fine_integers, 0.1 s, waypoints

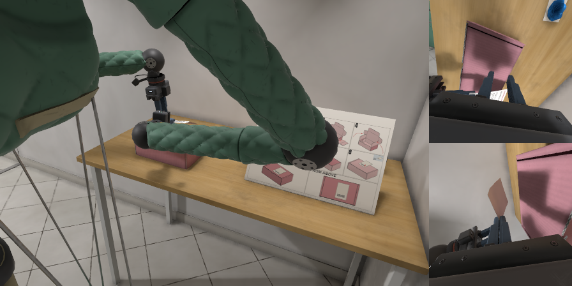R 607 15 159, 97 20 -16, -16 0 -99, 0. L 657 91 165, 8 -9 -99, 99 12 7, 29. Base. Camera -229 -554 562, 82 38 -44, 43 -90 3
60653,1531,15868,-13980,11874,-9668,2,65737,9068,16548,20100,22490,-217,2922,0,0,0

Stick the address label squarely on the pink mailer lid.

59237,3185,14477,-14058,11850,-9557,0,65938,8328,16655,21290,22351,-96,2922,-7,-12,5
